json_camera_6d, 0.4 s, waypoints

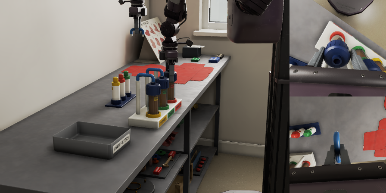R -35 -325 2194, 1 96 27, 36 -25 90, 11. L 108 -84 1901, 1 96 27, 14 27 -95, 62. Base. Camera 582, -1 -96 -27
{"right": {"position": [-0.035, -0.325, 2.194], "rotation": [-0.934, -0.086, 0.346, 0.356, -0.254, 0.899], "gripper": 0.011}, "left": {"position": [0.108, -0.084, 1.901], "rotation": [0.991, -0.048, 0.127, 0.136, 0.270, -0.953], "gripper": 0.062}, "base": [0.000, 0.000, 0.000]}

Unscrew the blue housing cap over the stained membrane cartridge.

{"right": {"position": [-0.035, -0.325, 2.195], "rotation": [-0.934, -0.086, 0.346, 0.356, -0.254, 0.899], "gripper": 0.000}, "left": {"position": [0.108, -0.084, 1.901], "rotation": [0.988, -0.052, 0.145, 0.154, 0.266, -0.952], "gripper": 0.049}, "base": [0.000, 0.000, 0.000]}
